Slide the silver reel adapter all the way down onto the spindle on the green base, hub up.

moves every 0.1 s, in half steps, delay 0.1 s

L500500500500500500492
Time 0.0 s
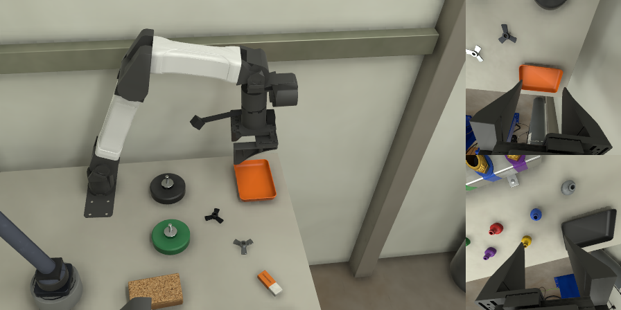C546 R519728321500600500494500600075 L510727470500600500494500600075

L502500490500498500500
L501500476500494500491
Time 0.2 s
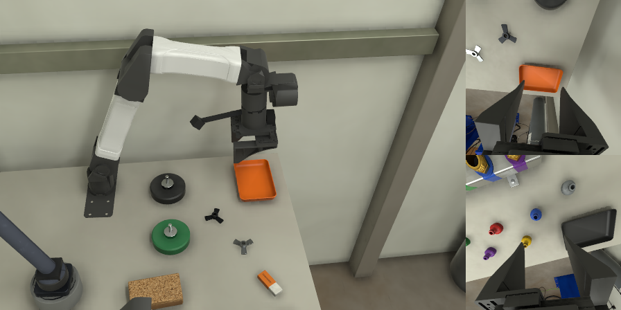C546 R519728321500600500494500600075 L510727470500600500494500600067

L507500452500488502500
L510502424500482502492
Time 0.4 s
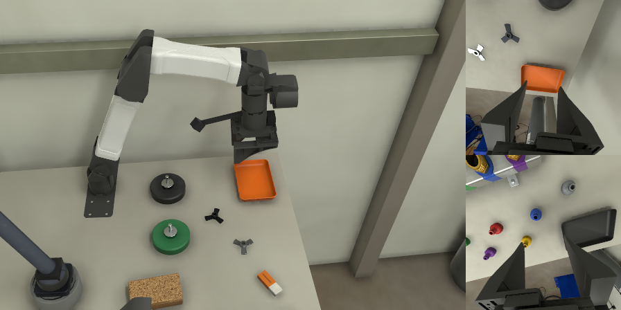C546 R519728321500600500494500600075 L510727467500600500491500600058

L514504406500476504500
L516506396500472504492
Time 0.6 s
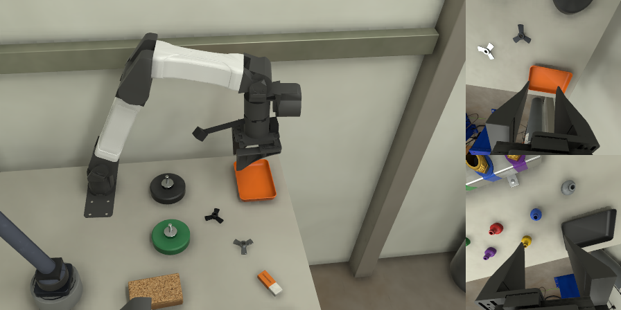C546 R519728321500600500494500600075 L511727460499600499485500599050

L515510392500472504500
L513518392500474504492
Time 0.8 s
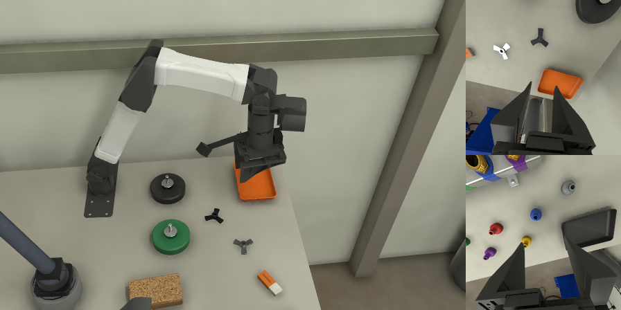C546 R519728321500600500494500600075 L513728450498600499476500597042

L512530394498472504500
L512540398498472504500
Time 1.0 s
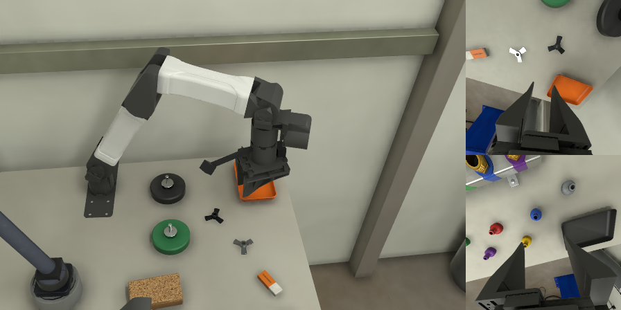C546 R519728321500600500494500600075 L514730440496600499468500595034

L510552410500474504500
L508566426500476502500
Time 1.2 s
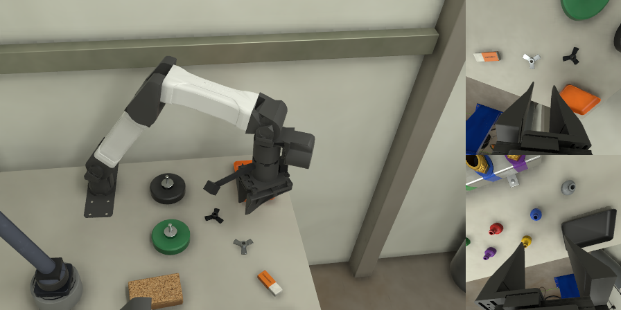C546 R519728321500600500494500600075 L515734430495600498460500592034

L505568450500478502500
L503560472500482502500
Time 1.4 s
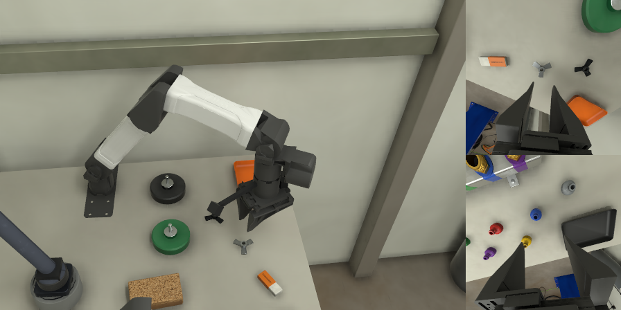C546 R519728321500600500494500600075 L516740424495600498453500588034

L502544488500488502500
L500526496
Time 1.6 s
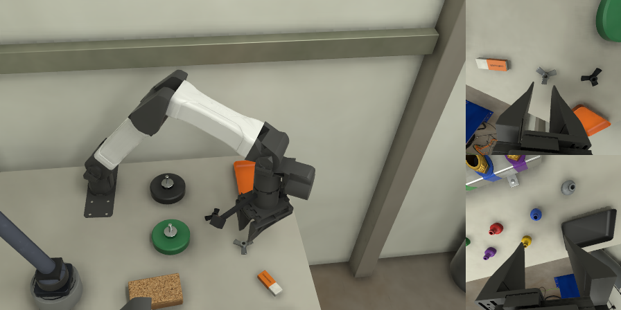C546 R519728321500600500494500600075 L516745422494600497448499585034

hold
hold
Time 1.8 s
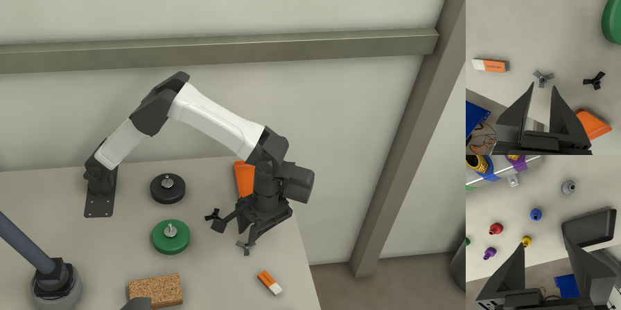C546 R519728321500600500494500600075 L516747422494600497447499585034

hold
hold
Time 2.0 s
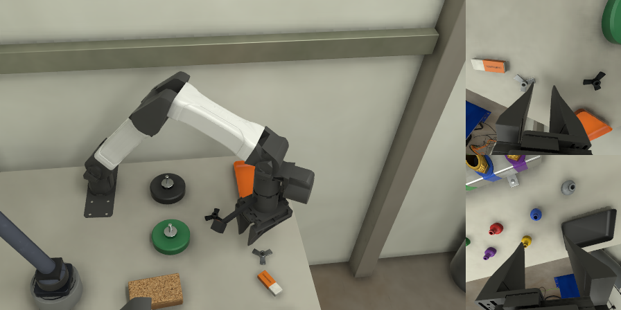C546 R519728321500600500494500600075 L516747422494600497447499585034

L516504492
L532506483500504502500
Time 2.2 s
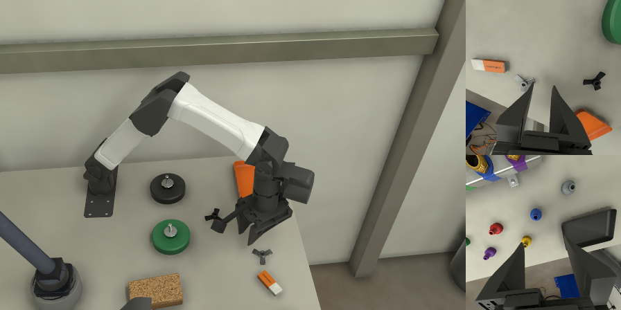C546 R519728321500600500494500600075 L516747422494600498447499585034

L542508479502506502500
L540512481502508502500
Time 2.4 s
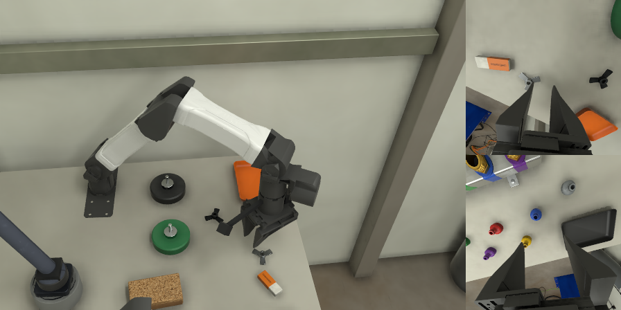C546 R519728321500600500494500600075 L520748420493600498448498586034

L528512485
L516510492
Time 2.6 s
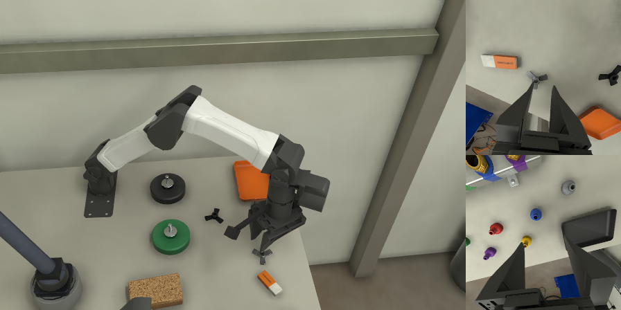C546 R519728321500600500494500600075 L524749418492600499450497587034

hold
hold
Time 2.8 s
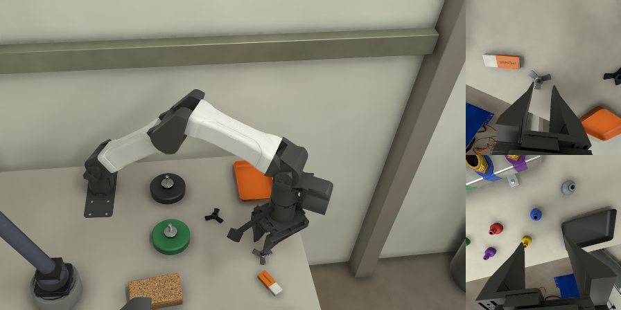C546 R519728321500600500494500600075 L525750417493600499450497587034

hold
L504506496
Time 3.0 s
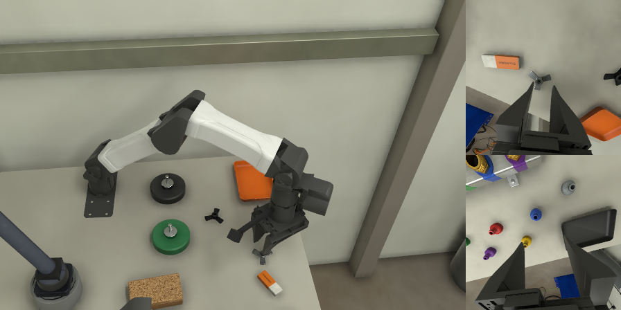C546 R519728321500600500494500600075 L525750417493600499450497587034

L508512494
L508518494502500500500
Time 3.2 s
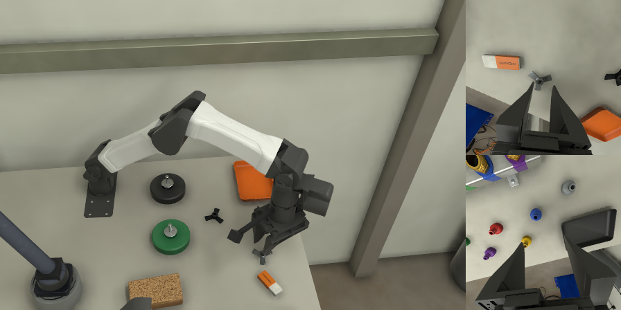C546 R519728321500600500494500600075 L525750417492600499451497587034

L508520494
L506522496
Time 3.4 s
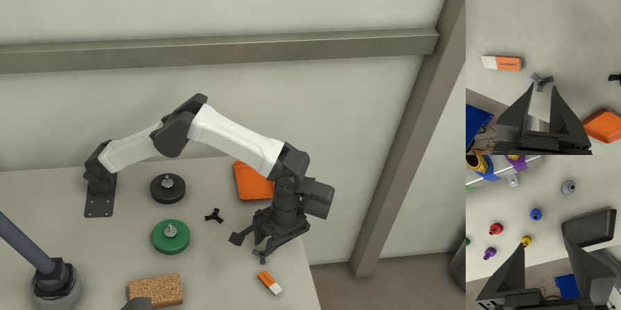C546 R519728321500600500494500600075 L526752416492600499451497587034

L504518498
L502514500
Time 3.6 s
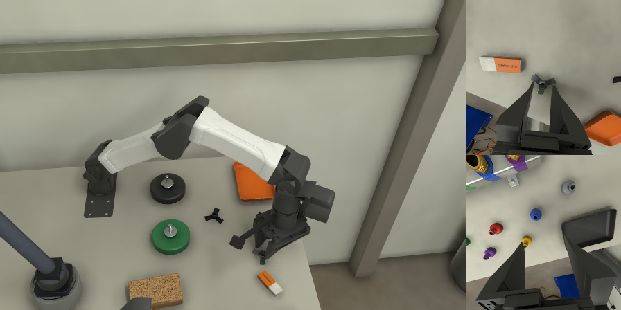C546 R519728321500600500494500600075 L526754416492600499451497587034

L500510500
L498508500
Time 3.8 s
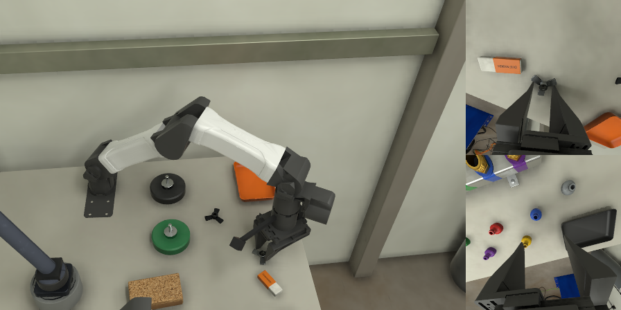C546 R519728321500600500494500600075 L526755416493600499451497587034

hold
hold
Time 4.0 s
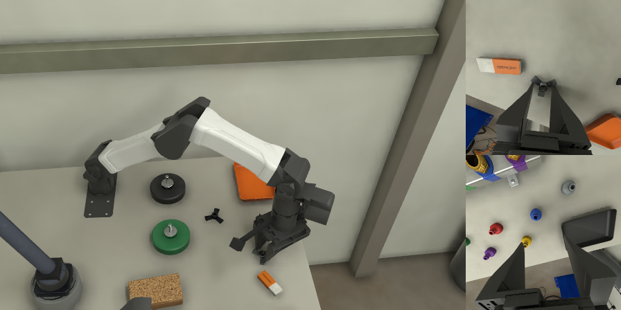C546 R519728321500600500494500600075 L526755416493600499451497587034

L502506504502500500482
L504508506502500500466
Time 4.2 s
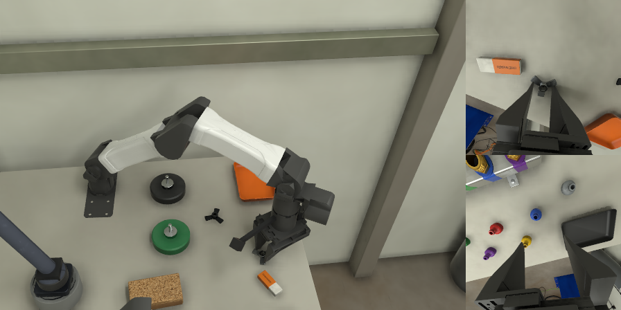C546 R519728321500600500494500600075 L526755416493600499451497587033

hold
hold
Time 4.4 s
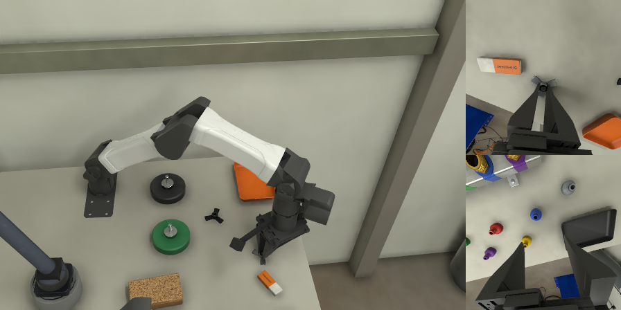C546 R519728321500600500494500600075 L527755416493600499451497587015

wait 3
L500488504
L498466504
L488440506500500500500
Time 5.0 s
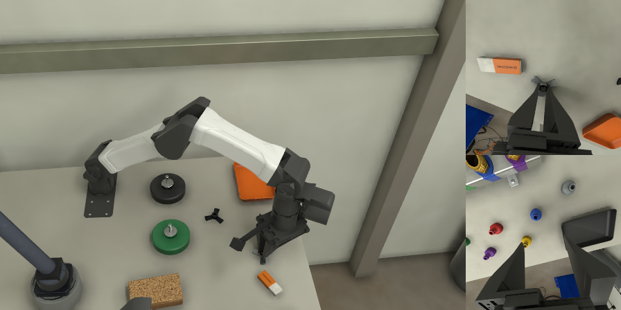C546 R519728321500600500494500600075 L527755416493600499450497587015

L486446506
hold
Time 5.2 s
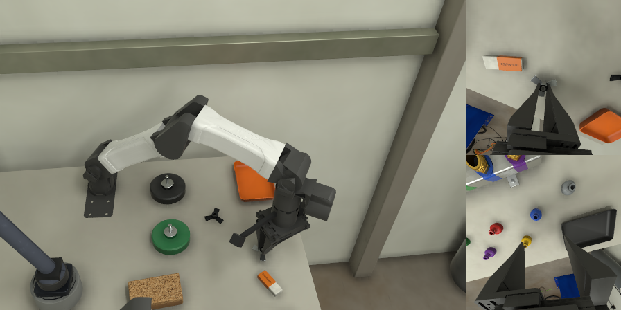C546 R519728321500600500494500600075 L526750417492600499450497587015

hold
L500496502
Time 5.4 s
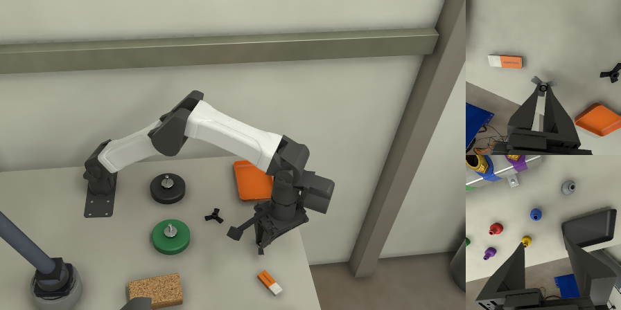C546 R519728321500600500494500600075 L525746417493600499451497587015

hold
L498496500
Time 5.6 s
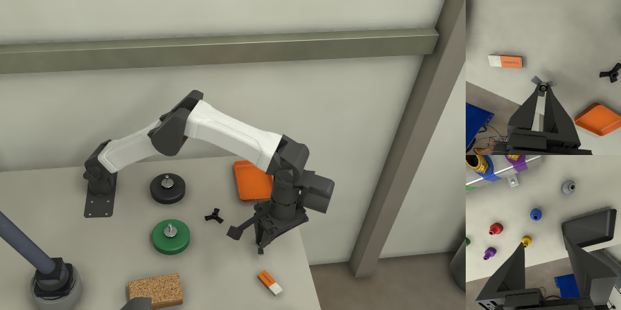C546 R519728321500600500494500600075 L525746417493600499451497587015

L486488504
L470478507
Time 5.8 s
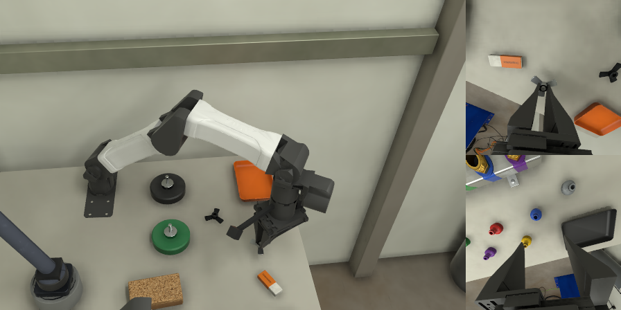C546 R519728321500600500494500600075 L524746417493600499451497587015

L442464511
L416454516
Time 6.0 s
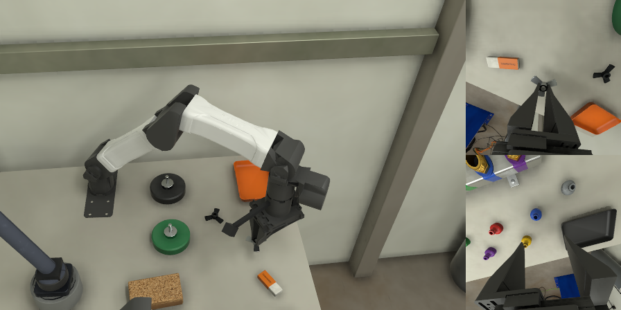C546 R519728321500600500494500600075 L521743418493600499451498587015

L396456518
L386462519
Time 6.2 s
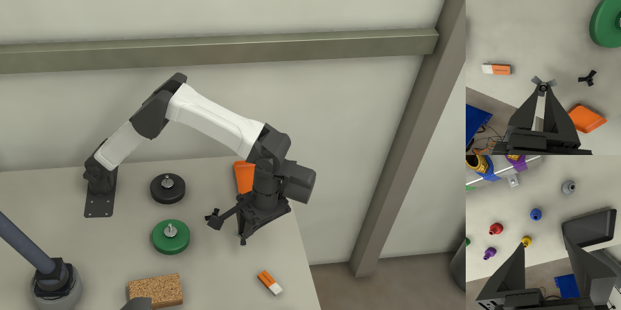C546 R519728321500600500494500600075 L513739419494600499451498587015

L380468519
L380474519
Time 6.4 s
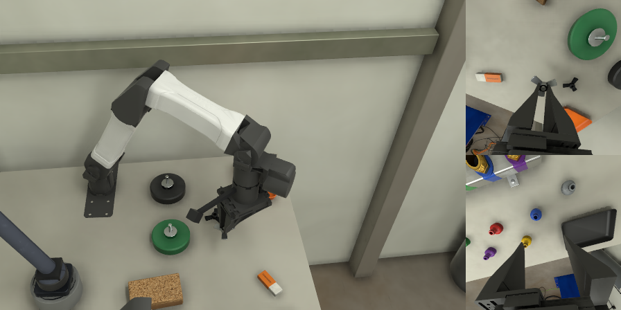C546 R519728321500600500494500600075 L503736421493600499451498587015

L384482519
L394492516
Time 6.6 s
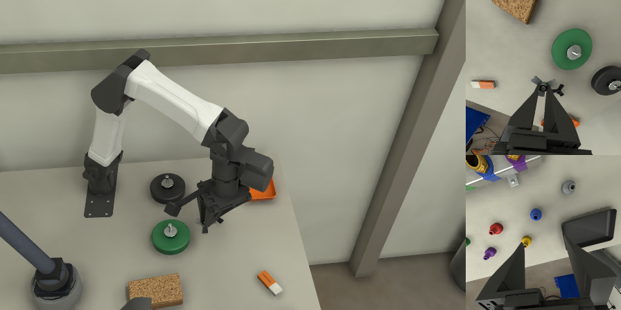C546 R519728321500600500494500600075 L491733423493600499451497587015

L414502514
L434510510
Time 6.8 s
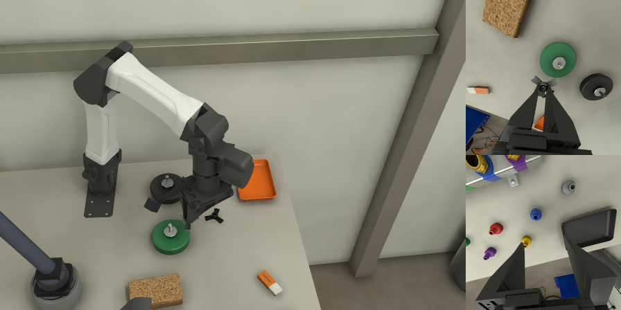C546 R519728321500600500494500600075 L482733424493600499451497587015

L464510505
L484508500
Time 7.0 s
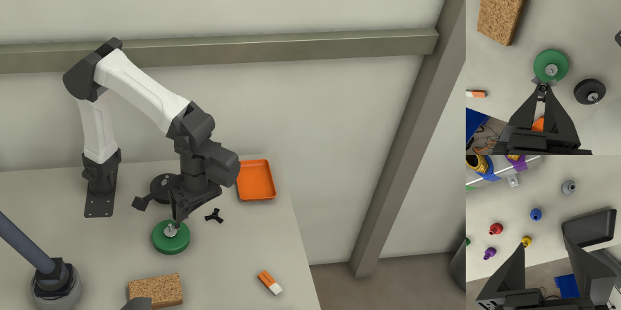C546 R519728321500600500494500600075 L477734425493600499451497587015

L494504500
hold
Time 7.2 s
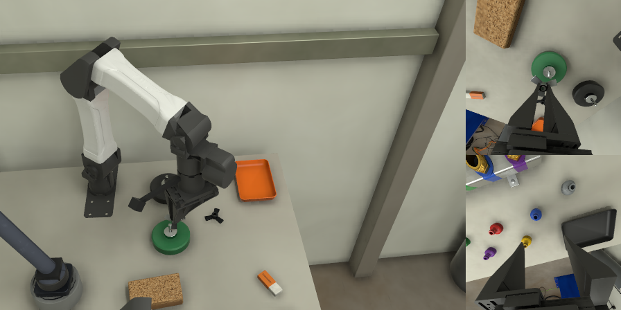C546 R519728321500600500494500600075 L476735425493600500451497587015

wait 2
L496502502
L492506504
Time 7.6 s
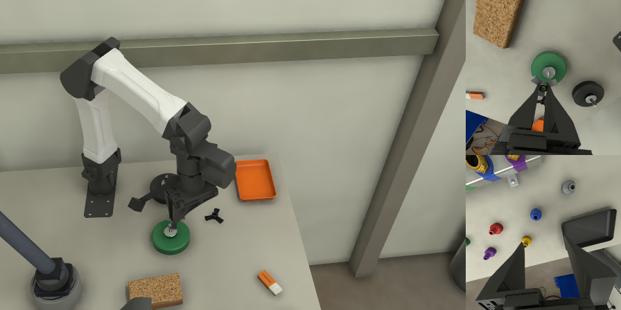C546 R519728321500600500494500600075 L476735425493600500451497587015

L488512506
L488514508
